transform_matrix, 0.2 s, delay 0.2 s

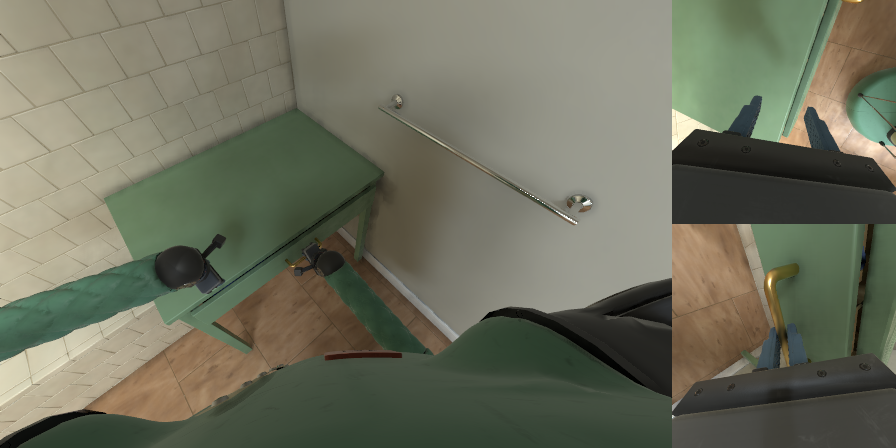R 589 -2 729, 60 34 -72, 63 36 69, 12. L 490 263 924, 37 5 -93, -79 -51 -34, 60. Base. Camera 127 -12 1607, 55 -12 -83, -21 -98 0
right matrix: -0.491 0.627 0.605 0.589 0.871 0.356 0.338 -0.002 -0.003 0.693 -0.721 0.729; gripper: 0.012
left matrix: 0.490 -0.790 0.367 0.490 -0.860 -0.508 0.054 0.263 0.144 -0.342 -0.929 0.924; gripper: 0.060
base: 0.000 0.000 0.000

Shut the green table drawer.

right matrix: -0.492 0.626 0.604 0.594 0.870 0.354 0.342 0.003 0.001 0.695 -0.719 0.727; gripper: 0.000
left matrix: 0.490 -0.790 0.367 0.490 -0.860 -0.508 0.054 0.263 0.144 -0.342 -0.929 0.923
